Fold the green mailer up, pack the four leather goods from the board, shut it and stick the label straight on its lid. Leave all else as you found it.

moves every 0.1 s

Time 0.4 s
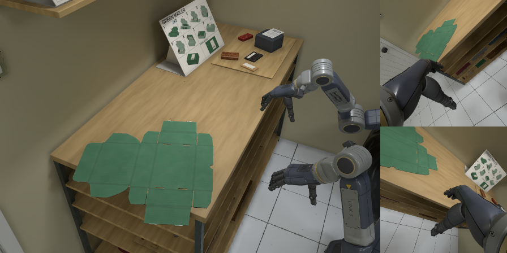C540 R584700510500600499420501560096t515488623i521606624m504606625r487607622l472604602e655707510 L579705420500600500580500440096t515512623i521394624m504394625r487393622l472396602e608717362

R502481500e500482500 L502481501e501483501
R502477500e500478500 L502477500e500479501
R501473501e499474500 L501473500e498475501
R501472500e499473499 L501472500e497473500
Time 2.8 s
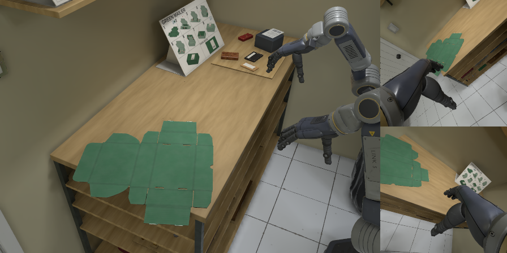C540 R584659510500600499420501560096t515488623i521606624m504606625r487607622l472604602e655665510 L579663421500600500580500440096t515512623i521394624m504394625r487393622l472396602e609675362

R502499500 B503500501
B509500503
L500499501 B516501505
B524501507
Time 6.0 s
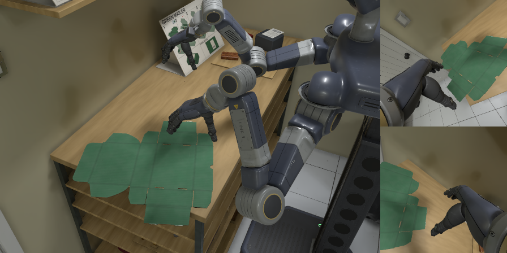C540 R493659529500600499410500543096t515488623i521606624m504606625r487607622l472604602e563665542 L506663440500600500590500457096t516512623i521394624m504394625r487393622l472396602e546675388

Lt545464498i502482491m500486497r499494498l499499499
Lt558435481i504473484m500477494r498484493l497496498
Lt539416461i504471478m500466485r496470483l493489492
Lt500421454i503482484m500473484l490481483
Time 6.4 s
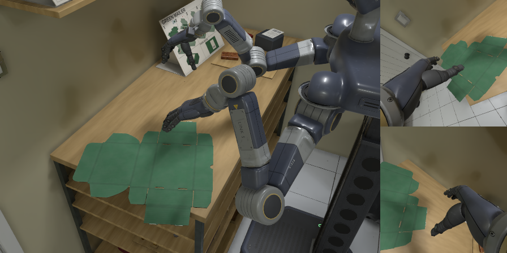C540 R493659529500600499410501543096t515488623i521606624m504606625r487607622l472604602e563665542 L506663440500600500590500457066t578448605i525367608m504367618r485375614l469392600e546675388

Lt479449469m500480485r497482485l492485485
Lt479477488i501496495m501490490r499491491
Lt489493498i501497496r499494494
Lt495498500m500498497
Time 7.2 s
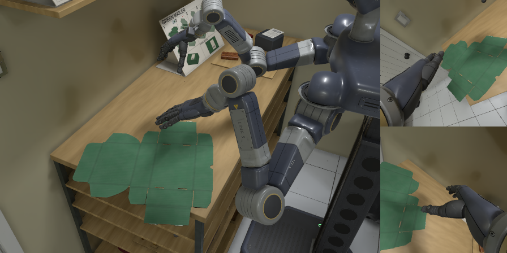C540 R493659529500600499410501543075t572537614i524628612m504626621r486619617l470605602e563665542 L506663440500600500590500457030t556396574i527357597m504346602r482355597l461380588e546675388

Rt499579454i503518484m501528484l490519483 Lm500500499
Rt479551470i502508492m501520485r497519485l492515485 Lm500501500
Rt480523487i501505495m500510491r499508492
Rt489507497r499505494
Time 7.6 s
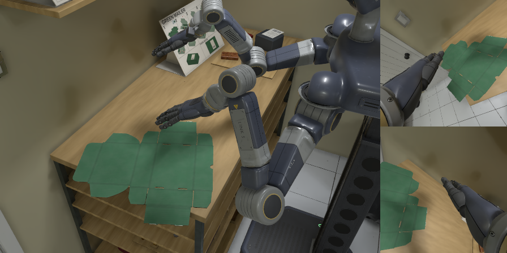C540 R493659529500600499410501543031t559602575i527643598m504653603r483643600l461621588e563665542 L506663440500600500590500457029t556396574i527357597m504347602r482355597l461380588e546675388

R502502501500499500500t495503499 L501501501
R505518501500493502500t498501500m500500499l499502497 L499517503501503501500e516511494
R508537502500486503500i500500499 L497536505502505503500e531525492
R510547503500482504500t501500500 L497544506502506504500e533539501
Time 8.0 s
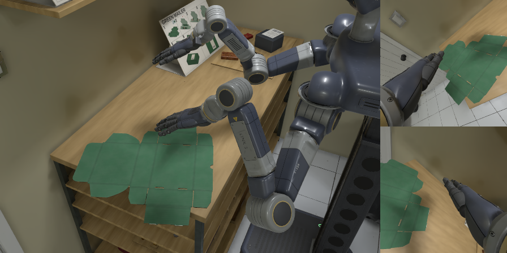C540 R495669529497600499405498530029t556604575i527643597m504653602r482645597l461620588e566674545 L504674441498600502588503452029t556396574i527357597m504347602r482355597l461380588e552680386

R510548503500482504500 L497545506502507504500e531544512
R510548503499482504500 L497546506503507504500e533544517
R510548502499482504500t499500500 L496546506503507504500
R510548502500482504500t498501500 L496546505502507504500
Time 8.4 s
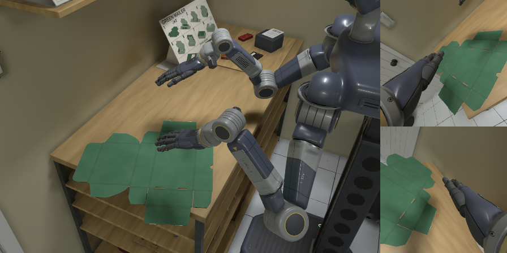C540 R498691530491600497400491503030t558603574i527643596m504653602r482645597l461620588e578695550 L502694444493600506582509443029t556396574i527357597m504347602r482355597l461380588e567699392

R509548502500481504500 L497545505502506504500
R509549502500481504500t499500500 L497545505502506504500
R509548502499482504500 L497545505502507504500e529530542
R508548502499482504500 L497546505502507504500e524529554
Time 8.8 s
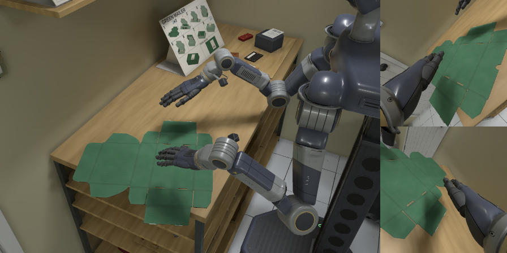C540 R501712530486599494404485475030t556604574i527643596m504653602r482645597l461620588e594708553 L500714446489599511575516436029t556396574i527357597m504347602r482355597l461380588e581714407

R508549503500482504500 L497546505502507504500e520525558
R508549502500483504500t500501500 L498546504502506503500e516517553
R507549502500485504500 L499546503502505502500e514510543
R505550501500490503500 L499546502501503502500
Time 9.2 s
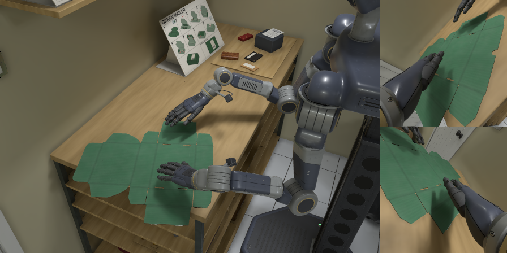C540 R504734531482598490414480454029t556604574i527643596m504653602r482645597l461620588e606715552 L498735448486598515569521431029t556396574i527357597m504347602r482355597l461380588e589722430

R504550501 L499545502
R503541500 L500537501
R502528501 L501527500
R501514500m500499501 L501514500
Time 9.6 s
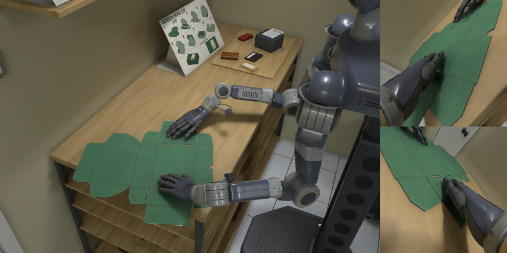C540 R504748531480597489415477453031t556604574i527645595m504656598r482646596l461620588e611717550 L498749448484597516568523430031t556396574i527355595m504344598r482353596l461380588e593723438

R502509500i500499502m500499502 L501507500m500503504
Ri500499502m500496505r500498502 Lm500504506
Ri500498503m500495506r500497503 Li500503503
R502505500m500496505r500497504 L501504501498501497500i500503504m500504505
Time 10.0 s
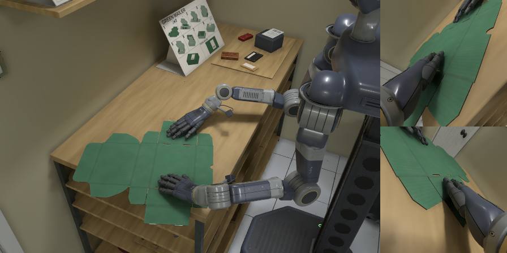C540 R504749531478597489415476453032t556604574i527646594m504657598r482646595l461621588e612718550 L498749448483597517568524431032t556396574i526355595m504343598r482353595l461379588e593723440

R507505503501501496500m500496505 L502504504498502497500m500504505
R515505507501503496500i500497503 L503504509498504497500i501504504m500505506r501503503
R524505513501506496500i500497504m500495507r501496505 L506504516498507497500i501503504m501506508
R532505518501508496500i500496505m500494507 L509504521497509497500i501504505r501504504
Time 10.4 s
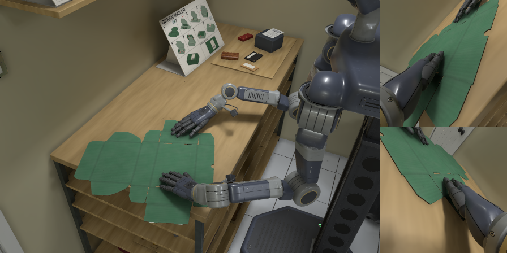C540 R511749535478597490413476458033t556604574i527646594m505657597r483647595l461621588e617720548 L499749452483597518564525427032t556396574i526355595m502343598r482354595l461379588e593723440

R536505520501509496500i500495506m500493509r500495506 L510504526497510497500i502504505m503506507
R538505520501510496500i500494507m500491510 L510504527497511497500i502503503
R538506519501510496500m500492509 L510504527497512496500i502503503m504507508r502503504
R538506518500510496500i499496505m500493508r500496504 L510505528497512496500i502504504m504507508r502503504
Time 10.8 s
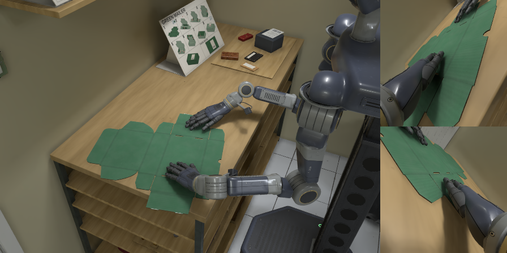C540 R526748543476597493408475471030t556604574i527644597m505655600r483645598l461621588e632723541 L502749463485597520553525419030t556396574i527356596m503345601r482355597l461379588e594723441

R537507518500510495500i499496504m499492509 L510505528496512497500i501504504m505506506
R536506518501510495500i499497503m499492509 L510506529496512497500m504507507
R535507517501509495500r500497503 L510506529496511496500m505506505
R532507516500509495500i500495504 L509506527496511496500i501503503m506507506r500501501
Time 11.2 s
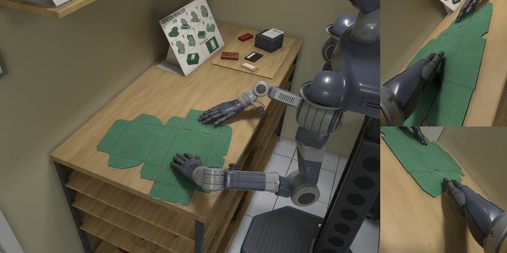C540 R540748550475597497404475484030t556604574i526644597m504655600r483645597l461621588e645722531 L506748474488597523541526413029t556396574i527358598m502346602r483356599l461379588e593723440

R525507512500507495500 L508506522495509496500m506506505
R518505508500505495500i500496504 L506505516495507497500i500503503m506506505
R511497505i500497503 L504497510m506504502r500500501
R504486503500500495500m500492508 L502486505495504497500m506503501e486499480
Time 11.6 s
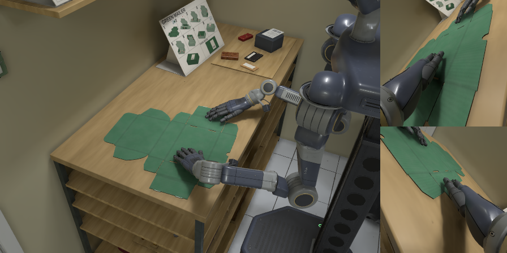C540 R546747552477597498403477490028t556604574i526641599m504653603r483643599l461621588e651721526 L507747479491597522535524410027t556396574i527360600m507348604r483356599l461379588e592723438

R495474504501493495500i500498503r499499501 L495473502494507497500i500502502m504501499r500500499e468494460
R487464504501486495500i500502499m500494505r500502498 L486464499494511498500i500497498m499499498r499498497
R478464505502483494500m500504496 L476464499494513499500i499496497m496500500r499498498
R471470507502482494500i500503497m500507493 L468470499495513499500i499497497m496500501
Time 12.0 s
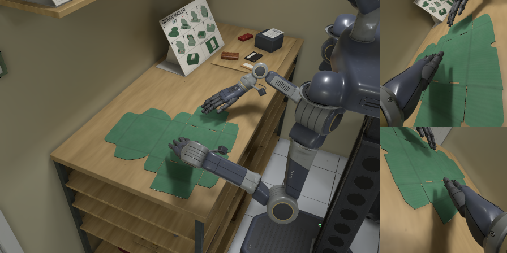C540 R539733555485599497406484470026t556604574i527642599m504649607r483644598l461621588e636723538 L499733479496599515520515403028t556396574i527357598m506349603r482356599l461379588e572717419

R466474509501481495500 L463475500496513499500i500499498r500497497
R464478510501482496500 L460478500496513499500i500498497m499499500r500498498
R463481510502482496500 L460480499496513500500i500498497m500498499
R464483510502483496500 L461482499496512500500
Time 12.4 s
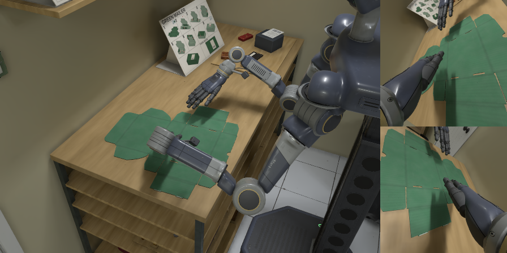C540 R523724559493600496418492444029t556604574i527644597m504653602r483644598l461621588e611716556 L482724478500600509501509400028t556396574i526358599m504347602r482354596l461379588e546701414

R477488506501489498500 L475489499498508500500m500499499
R493495502 L492495500r500501500
hold
Lr500501501
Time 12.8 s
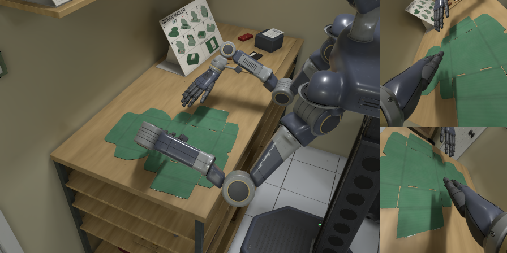C540 R519722560495600496421493439029t556604574i527644597m504653602r483644598l461621588e604711561 L477722479501600508496508400028t556396574i526359600m504346602r482355597l461379588e538695416

hold
hold
R500501501
R501501501 L501500500
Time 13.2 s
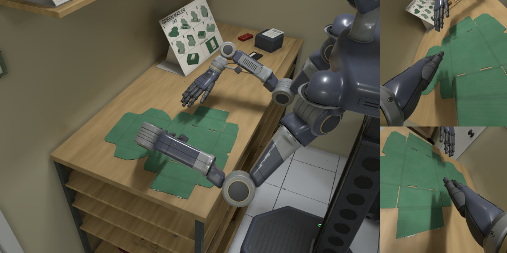C540 R519723560494600496421493439029t556604574i527644597m504653602r483644598l461621588e604711561 L477722479500600508496508400028t556396574i526359600m504346602r482355597l461379588e538695416

hold
hold
hold
Lt502501501i500502502m500501501l499498497
Lt517516510i497509509m499518514r500506506
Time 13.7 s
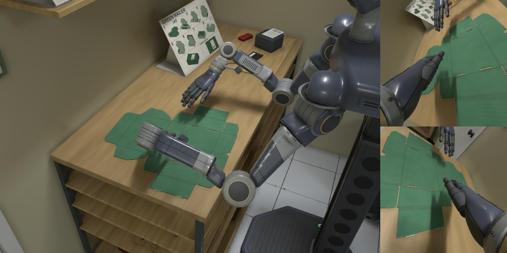C540 R519723560494600496421493439029t556604574i527644597m504653602r483644598l461621588e604711561 L477723478500600508496508400028t558397575i526361603m504348603r482355598l460379588e538695416

Lt522544528i493520516m499564523r502539522l501516512
Lt503572543i491523516m501598494r505586510l510557515
Lt461587540i493524513m502583458r507592466l517578486
Lt446571522i497516507m500540455r505557448l514558459
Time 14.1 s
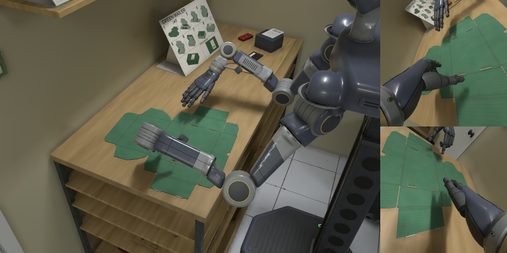C540 R519723560494600496421493439029t556604574i527644597m504653602r483644598l461621588e604711561 L477723478500600508496508400045t551482624i516390622m505454590r489455590l471454589e538695416

Lt455542504i498508503m501508475l512520460
Lt477520497m501501492l504502485
Lt489508497m501500496r500500496l501500495
Lm500500498
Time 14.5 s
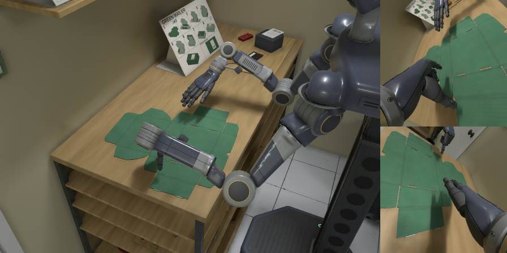C540 R519723560494600496421493439029t556604574i527644597m504653602r483644598l461621588e604711561 L477723478500600508496508400071t516511623i515394623m506456575r490460567l479461561e538695416

hold
Lt500501500
Rl500499500
Rt505496502i499497503m500497503
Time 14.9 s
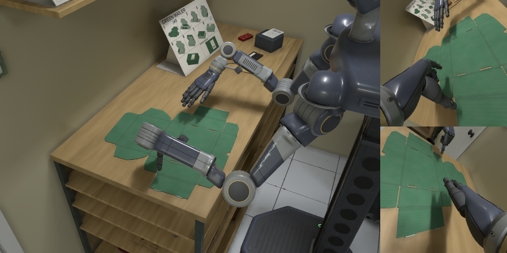C540 R519723560494600496421493439029t556604574i526644597m504653602r483644598l461620589e604711561 L477723478500600508496508400073t515513623i515394623m506456574r490460566l479461560e538695416

Rt520476515i495488512m499472519r500487511
Rt519447533i492479518m499420517r503442522l503474513
Rt492422544i491473520m501401478r506406496l512435505
Rt448412535i494475515m503431454r507418455l517426474
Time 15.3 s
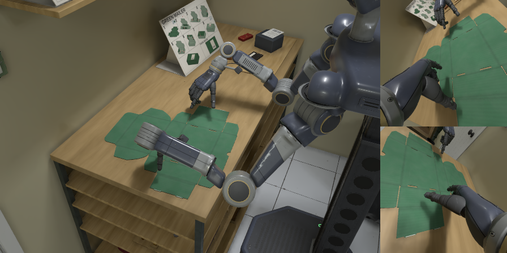C540 R519723560494600496421493439033t567538616i517618618m505554603r487560609l471567602e604711561 L477723478500600508496508400072t515513623i515394623m506456574r490460566l479461560e538695416

Rt444436516i497483508m502474462r504460449l510453458
Rt466470502l507487467
Rt489486497m500498493r500500492l503500488
Rt493494498m500500495l501501496
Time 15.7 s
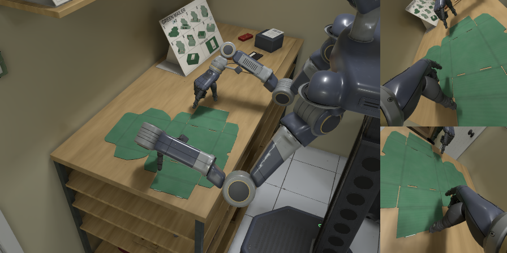C540 R519723560494600496421493439069t521490624i515605623m506543576r490540567l478539561e604711561 L477723478500600508496508400072t515513623i515394623m506456574r490460566l479461560e538695416

hold
hold
hold
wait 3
R494495501500499500500t500502501i500495502 L497495497499499500500t500493502i500506502
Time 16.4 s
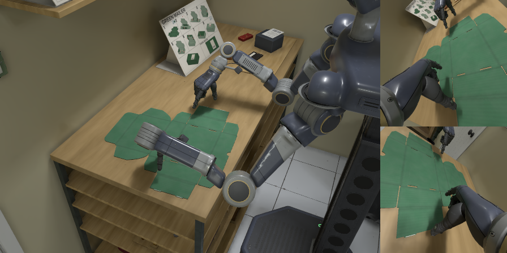C540 R519723560494600496421493439071t516488623i515605623m506544574r490540566l478539560e604711561 L477723478500600508496508400072t515513623i515394623m506456574r490460566l479461560e538695416

R487491502500498500500t499510501i499483500 L492491494499498500500t500485502i500517500
R483491503500497500500t499511501i499483497 L489491493500498500500t500485500i500517497
R482494502t499512500i500488493 L489494492501498500500t500490497i500513491
R482497502500498500500t500510495i501489484 L489499492500497500500t500493492i501512484
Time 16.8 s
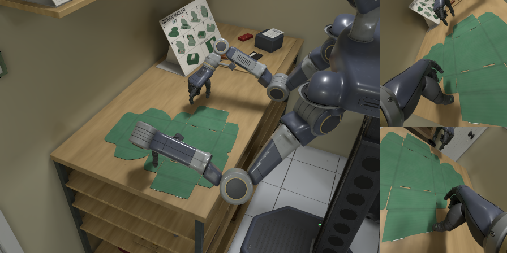C540 R513720561495600496423493437052t515498624i515587622m506544574r490540566l478539560e597706564 L473720476500600507499507400048t515497624i515413622m506456574r490460566l479461560e536692416

R482501501500497501500t500511488 L489504494t500489485i500506490
R483506500t501511484i501497493 L491509497500498501500t500490486i500503493
R485510500500498500500t500505491i500499498 L493512500500497501500t500496491i500501497
R487512499500498500500t500504495i500501500 L496514501t499500499i500501499e500501502
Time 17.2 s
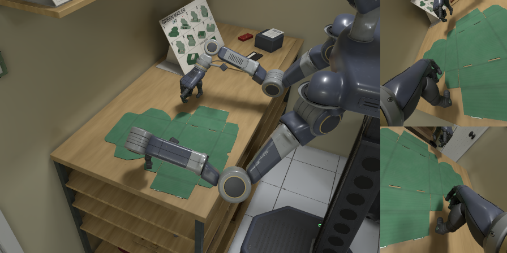C540 R505722561495600495425493434032t516513611i516578609m506544574r490540566l478539560e592702565 L468723474500600507503507400031t516485609i516422609m506456574r490460566l479461560e535692417

R489514498500498501500t499502501i500497499m500500499r500500499l501500499 L497515502500498500500t500496500i501504499m500500498r500500498l500500498e500501502
R491516498500498501500t500502497i500499499m501500500r500499500 L498515502500497500500t500499500i500501500m500501500r500500499l500500499
R493517498500498500500t500501500i500498499m500500499r500500499 L499515503t501496498i501503499m500500499r500500499l500500499
R494517497500498500500t501506497i501495498m500500497r500500498l500500498 L499515504500498501500t501501498i500498500m500500501r500500501l501500501
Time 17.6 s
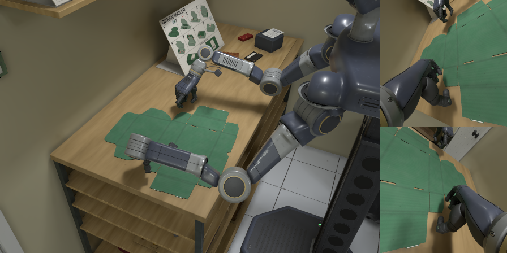C540 R499729560496600495428493431029t515516608i516576607m507544574r490540566l479539559e589700564 L466730475500600507506507400027t516483608i516425607m506457574r490460565l478461559e535693418

R494517496500498501500t501500499i500501500m500500501r500500501l500500501 L500515505t500501499
R495517496l500500501 L500515505500499500500
R497516497m500500502 L501513504
R499510498 L501508503
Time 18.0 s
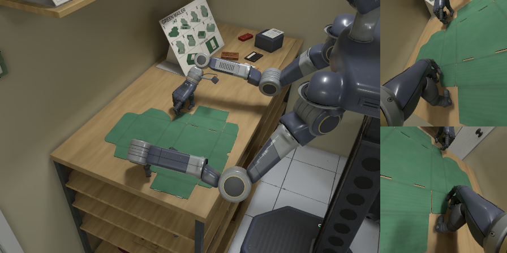C540 R496737559495600495429493430028t516517607i516577607m506544574r490540566l479539560e588700563 L466737476500600507508507401029t516483607i516423607m506456574r490460566l479461560e536695420

R501503499
hold
hold
hold
hold
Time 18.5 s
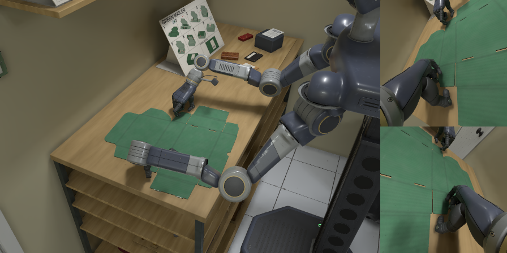C540 R496738558495600495429493430029t517517607i516577607m506544574r490540566l479539560e588700562 L466738477500600507508507401029t516483607i516423607m506456574r490460566l479461560e536695420

L502498500
R502498500
R502497500 L502498500
hold
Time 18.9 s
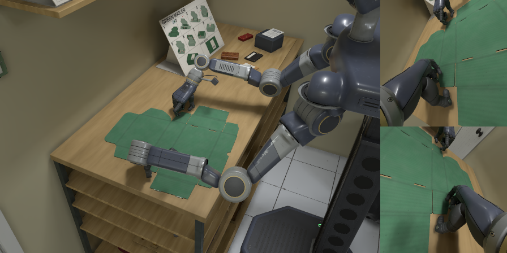C540 R496738558495600495429493430029t517517607i516577607m506544574r490540566l479539560e589700562 L466738477500600507508507401029t516483607i516423607m506456574r490460566l479461560e536695420

hold
hold
R501505500 L501505500
R501510500 L502510500
R502508500 L502507501
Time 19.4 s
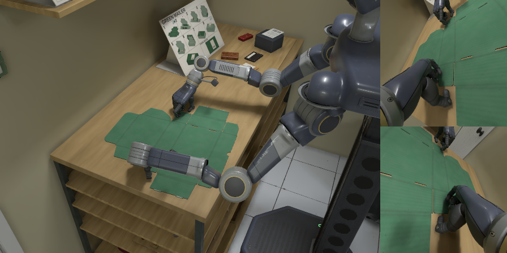C540 R496740558495600495429493430029t517516607i516577607m506544574r490540566l479539560e589700562 L466740477500600507508507401029t516483607i516423607m506456574r490460566l479461560e537696420

Rt499500500
hold
hold
R500502497 L502501504t501500500
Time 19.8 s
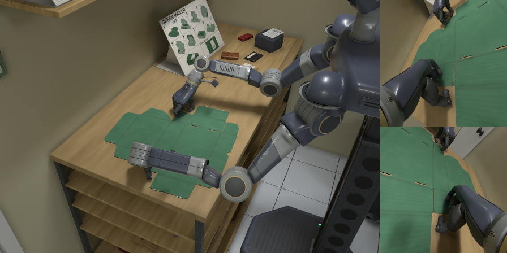C540 R496740558495600495429493430028t516517607i516577607m506544574r490540566l479539560e589700562 L466740477499600507508507401029t516483607i516423607m506456574r490460566l479461560e536696420

R499501494 L503500507
R498501492 L504499509
R499500492 L504498508
R500495493 L504493506
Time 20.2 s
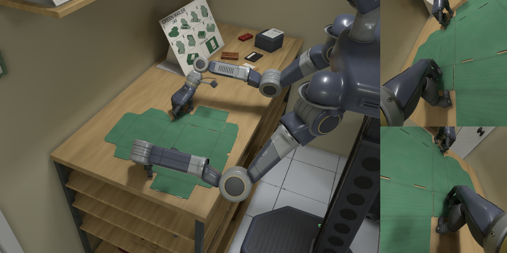C540 R495739556495600495429493430030t514515608i516577607m506544574r490540566l479539560e588700561 L467739479499600507508507401031t515485608i516423607m506456574r490460566l479461560e537696421

R500489494t502501499 L503488506
R499482493 L503482506
R499479492t503503498 L505479508t502497498e496494497
R498478488499500501500t503504498 L506477511501500500500t502496498
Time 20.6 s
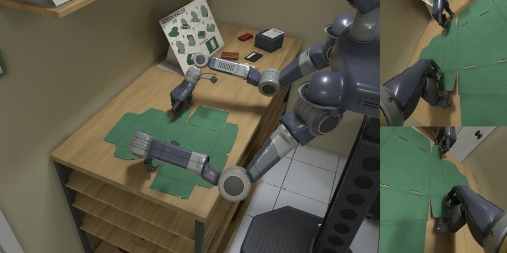C540 R495732555495600495429493430031t514515607i516577607m506544574r490540566l479539560e587699562 L468732481499600507508507401031t514485608i516423607m506456574r490460566l479461560e536695420

R497479485498500502500t503504498 L507478514503500500500t503496498
R496481483495502505500 L507481516508498501500
R496485483491503508500t503503498 L507485516512496501500
R497490486488504511500 L506489513516495501500
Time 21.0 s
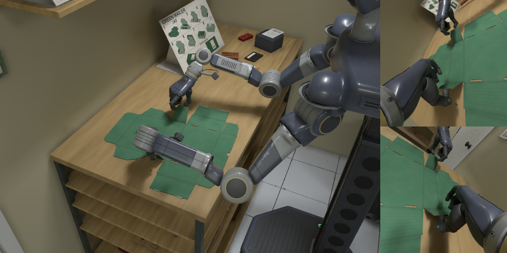C540 R492723549485598487428480433026t516519606i516577607m506544574r490540566l479539560e587700560 L470723487497598519511520403027t516482606i516423607m506456574r490460566l479461560e537696420

R498494489488505513500 L505492510518495502500
R499495490487505514500t502498500 L505493509519495503500t502500500
R499495489487505514500 L506494510519495503500t501501500
R498496486488505514500t501496501 L507495512518495503500
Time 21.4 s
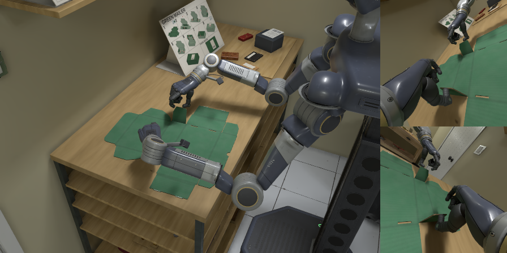C540 R490719544464589472430454445026t517519606i516577607m506544574r490540566l479539560e594708556 L471720492491589545517546413027t517481606i516423607m506456574r490460566l479461560e546704421

R498498483490504513500t500496501 L508497515516496503500t500502500
R497502481492504511500 L509500518513496503500
R495504480493505509500t500497500 L509503520510495503500t500503501
R494506480496505505500t499498500 L509506521506495502500
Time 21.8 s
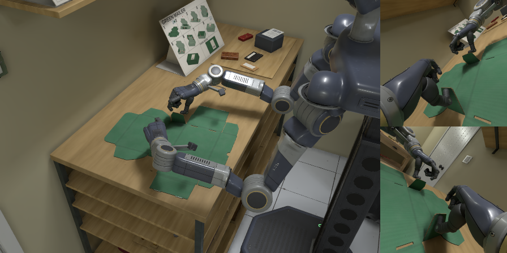C540 R487720535450579465435439455030t517516607i516577607m506544574r490540566l479539560e600713549 L474720500485580559520561423029t517483607i516423607m506456574r490460566l479461560e554712425

R494510481500505501500t499499500 L508510520501495501500t500502500
R494517484504504494500 L506518517493496498500e502501502
R495523488508503488500 L504523514487497496500t499501500
R497523496509504486500 L499523505484496495500
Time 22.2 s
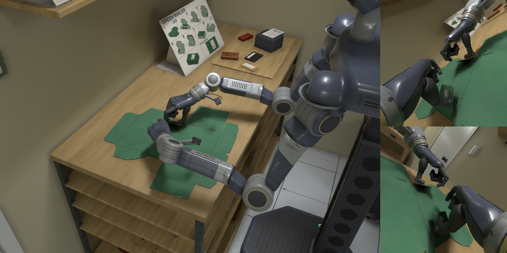C540 R485729530458587474426451455030t516515607i516577607m506544574r490540566l479539560e599713547 L476729506485587547527550417029t516484607i516423607m506456574r490460566l479461560e556713427

R499520504509506485500t500500499 L498521499483494494500
R500515504509505485500t499501499 L498515498483495494500
R500511501509503485500 L500510501484497494500
R499507500508502487500 L500507502486498495500
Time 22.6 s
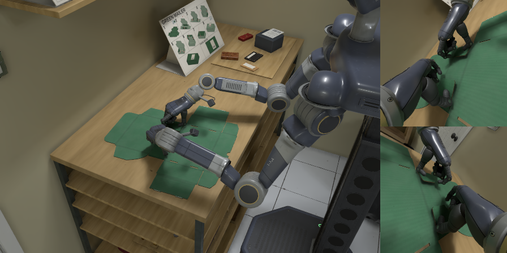C540 R485736531478597488414475455028t516517607i516577607m506544574r490540566l479539560e594709547 L475735505491597524536525410030t516484607i516423607m506456574r490460566l479461560e550709427

R502503501506500490500 L502503500489500496500
R516488505504497494500 L510488487493503498500
R532473509502495497500 L519473473496505499500t500500499
R544472511501494498500 L527472464498506500500
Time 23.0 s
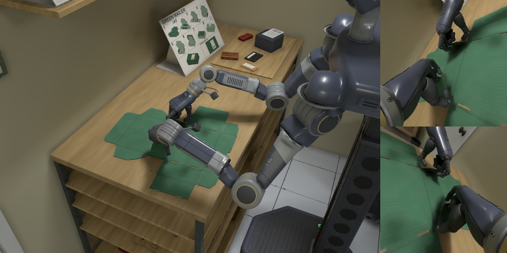C540 R494729534486599492415484450028t515517607i516577607m506544574r490540566l479539560e593708549 L480729497495599514532515407029t516484607i516423607m506456574r490460566l479461560e548707424

R550479512501494498500 L532479460498507500500t500499500e518505480
R553487512501493498500t501499500 L534487459498507499500e521506481
R553492511501493498500 L534492459498507499500
R554497510501493497500 L535497459498508499500
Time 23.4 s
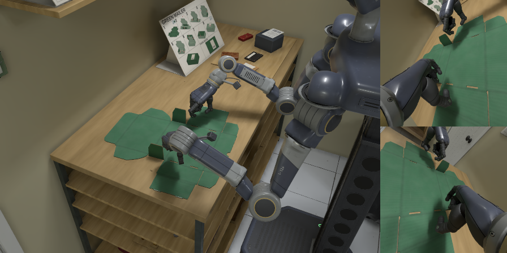C540 R513725538489599493419487443029t516517607i516577607m506544574r490540566l479539560e605715550 L492725481496599512524513404029t516483607i516423607m506456574r490460566l479461560e558711416

R555501509501493497500 L536501459497508499500
R554507508501492498500 L537507460497507498500
R551514506501492498500 L536513464498507498500
R542526502501493497500 L531525473498507499500
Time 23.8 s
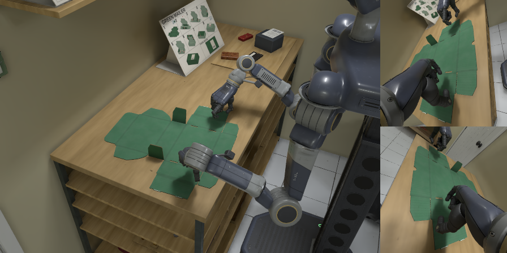C540 R538729541493600495426491434029t516516607i516577607m506544574r490540566l479539560e619720547 L509729462498600509513509401029t516483607i516423607m506456574r490460566l479461560e573716416

R531533498501494497500 L525533483498507499500
R516523498500496499500 L515523493e517505508
R505508500500498500500 L505508498499502500500e505500500
R501501500
